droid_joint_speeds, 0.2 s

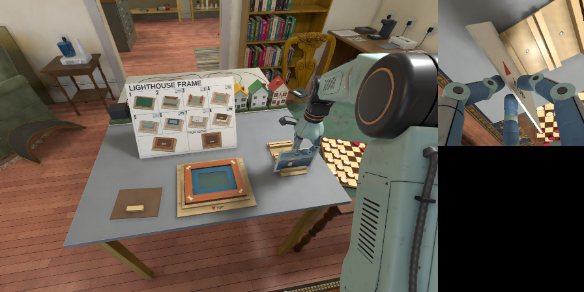R joints 21 28 87 2 59 39, 486 -190 125, -4 0 -100, 49 -87 -2, 18, tips 0 -17 147, 15 9 147, -15 8 146. Torso joints 260. Base. Camera 53 197 659, 69 -11 -72, -17 -99 0

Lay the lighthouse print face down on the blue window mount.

[0.00, 0.00, 0.00, 0.00, 0.00, 0.00, 0.93, 0.000, 0.023, -0.002, -0.016, -0.007, -0.001, 0.018, -0.010, 0.000, 0.000, 0.000, 0.000, 0.00]
